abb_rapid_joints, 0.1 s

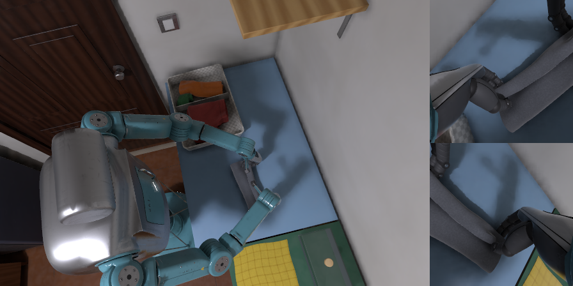R joints 53 9 -48 53 33 -77 30, 545 -130 839, -43 0 -90, 90 0 -43, 25, tips 15 27 124, 21 67 125, 4 67 125. L joints 60 3 -65 46 43 -73 40, 538 64 839, -44 0 -90, -90 0 44, 26, tips 15 -27 124, 21 -67 125, 4 -67 126. Torso joints 382. Base. Camera 363 -256 2044, 5 37 -93, 95 -32 -7
T_ROB_R: MoveAbsJ [52.9,9.0,-47.8,52.9,33.3,-77.1,30.3], vmax, fine, tool0;
T_ROB_R: g_MoveTo 25.3;
T_ROB_R: Set_thumb [14.8,26.7,124.1];
T_ROB_R: Set_index [20.7,67.2,125.3];
T_ROB_R: Set_middle [4.1,67.0,125.0];
T_ROB_L: MoveAbsJ [60.0,3.0,-64.8,45.9,43.2,-72.6,40.1], vmax, fine, tool0;
T_ROB_L: g_MoveTo 25.6;
T_ROB_L: Set_thumb [14.9,-26.5,124.5];
T_ROB_L: Set_index [21.0,-67.5,125.4];
T_ROB_L: Set_middle [3.9,-66.8,125.5];
Set_torso [382.3];
Set_base [0.0,0.0,0.0];

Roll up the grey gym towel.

T_ROB_R: g_MoveTo 24.3;
T_ROB_R: Set_thumb [14.8,27.4,124.3];
T_ROB_R: Set_index [20.8,66.7,125.3];
T_ROB_R: Set_middle [4.1,67.1,124.9];
T_ROB_L: MoveAbsJ [60.1,2.7,-64.7,45.3,43.3,-72.4,39.8], vmax, fine, tool0;
T_ROB_L: g_MoveTo 24.0;
T_ROB_L: Set_thumb [14.9,-26.8,125.1];
T_ROB_L: Set_index [20.9,-66.7,125.6];
T_ROB_L: Set_middle [3.9,-67.2,125.8];
Set_base [0.1,0.0,0.0];
